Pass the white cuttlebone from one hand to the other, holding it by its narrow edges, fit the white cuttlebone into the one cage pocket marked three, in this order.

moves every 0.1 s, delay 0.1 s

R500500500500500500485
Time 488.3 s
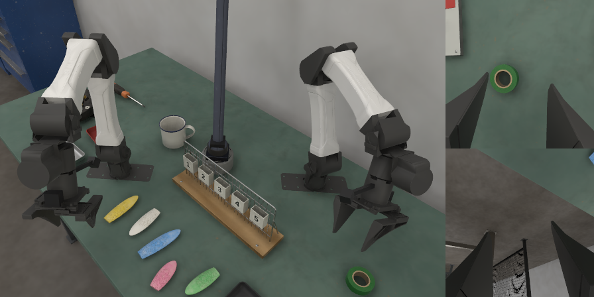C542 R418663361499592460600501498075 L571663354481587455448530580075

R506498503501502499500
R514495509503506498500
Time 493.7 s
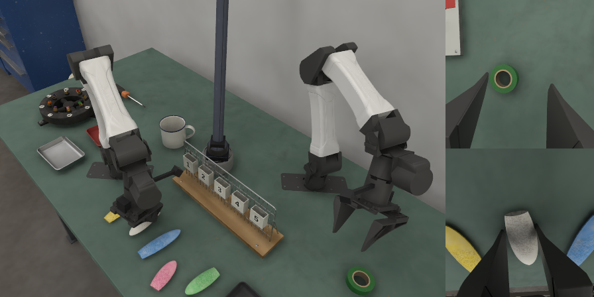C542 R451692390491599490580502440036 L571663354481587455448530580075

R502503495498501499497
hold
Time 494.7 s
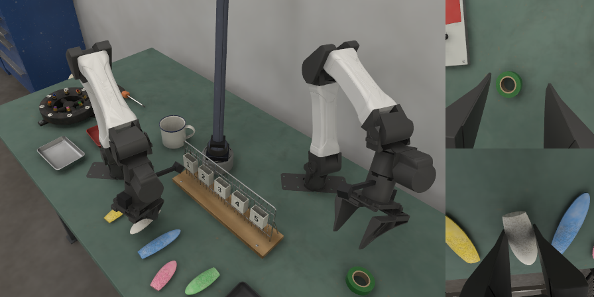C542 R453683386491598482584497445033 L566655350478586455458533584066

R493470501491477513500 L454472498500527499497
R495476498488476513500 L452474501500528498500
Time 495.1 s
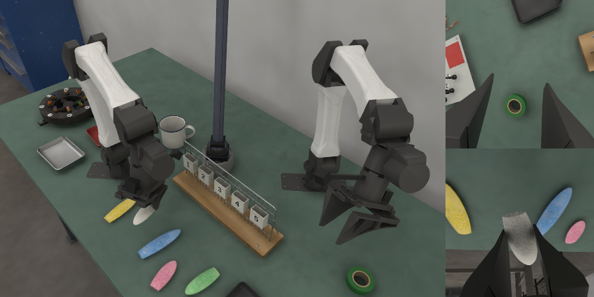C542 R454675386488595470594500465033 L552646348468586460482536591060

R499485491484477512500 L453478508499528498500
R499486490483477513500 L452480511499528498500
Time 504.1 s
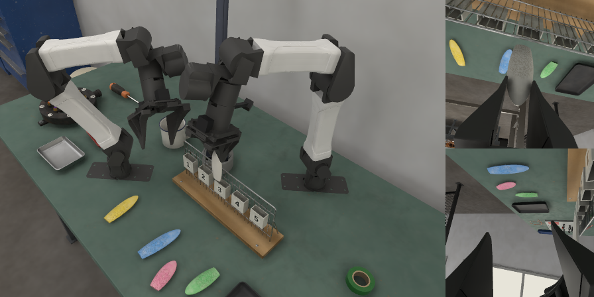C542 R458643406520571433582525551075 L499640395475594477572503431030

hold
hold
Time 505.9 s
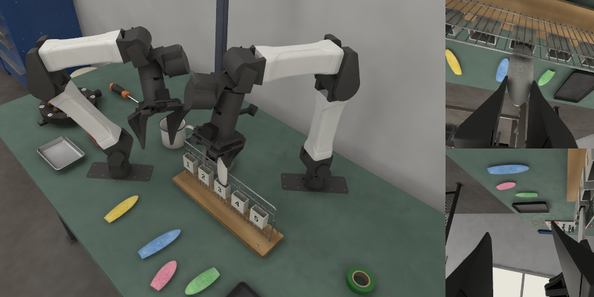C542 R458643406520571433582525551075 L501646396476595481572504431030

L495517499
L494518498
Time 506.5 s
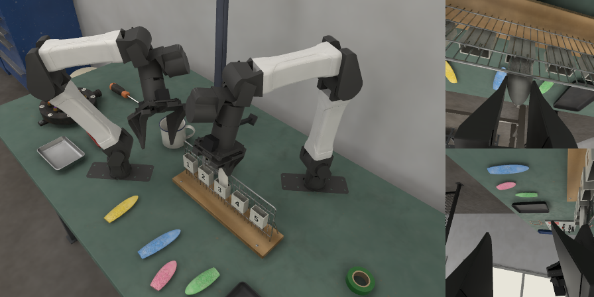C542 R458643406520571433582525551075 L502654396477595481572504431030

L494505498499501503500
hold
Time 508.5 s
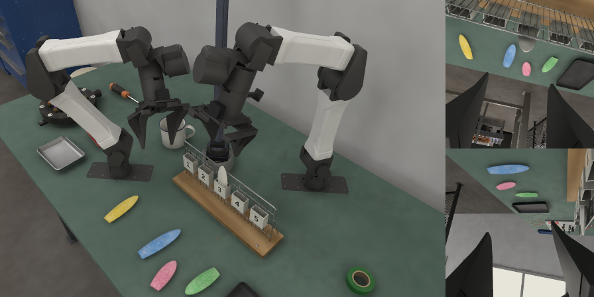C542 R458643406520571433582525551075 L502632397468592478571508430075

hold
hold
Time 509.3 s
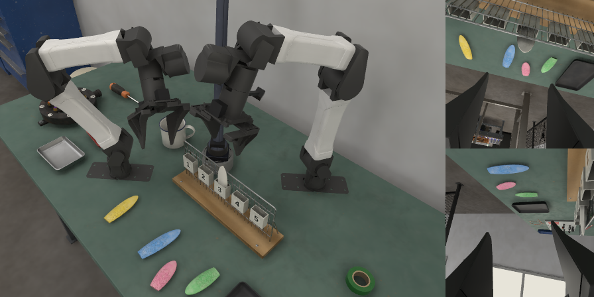C542 R458643406520571433582525551075 L503632398468592478572508431075

hold
hold
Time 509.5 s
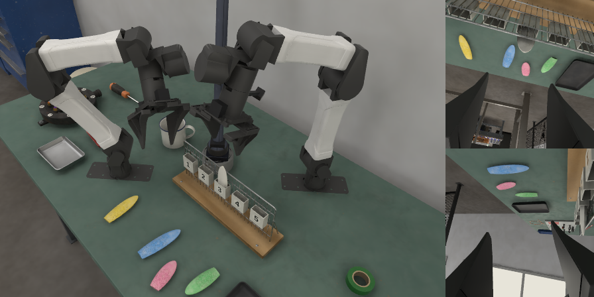C542 R458643406520571433582525551075 L503632398468592478572508431075

done
